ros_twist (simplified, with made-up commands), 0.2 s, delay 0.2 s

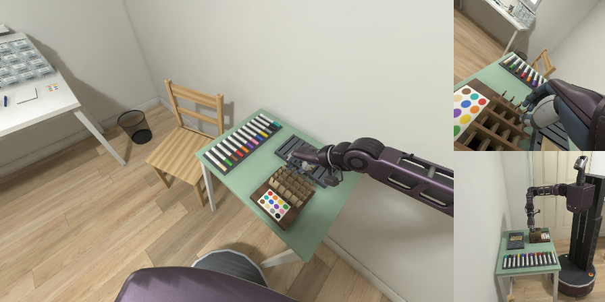R 455 -111 109, -2 7 -100, 56 83 5, 12, tips 12 27 105, 20 52 106, 6 51 105, -8 34 56, -18 33 50. Base. Camera 122 19 571, 59 17 -79, 28 -96 0

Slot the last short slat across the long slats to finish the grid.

twist: {linear: {x: 0.182, y: -0.133, z: -0.053}, angular: {x: -0.12, y: -0.02, z: -0.05}}
gripper: {position: 0.071}
thumb: {thumb_x: 0.000, thumb_y: -0.040, thumb_z: 0.001}
index: {index_x: 0.000, index_y: 0.036, index_z: 0.000}
middle: {middle_x: -0.004, middle_y: 0.039, middle_z: -0.004}
ring: {ring_x: 0.000, ring_y: 0.000, ring_z: 0.000}
little: {little_x: 0.000, little_y: 0.000, little_z: 0.000}
cmd_vel: {linear: {x: 0.000, y: 0.000}, angular: {z: 0.00}}
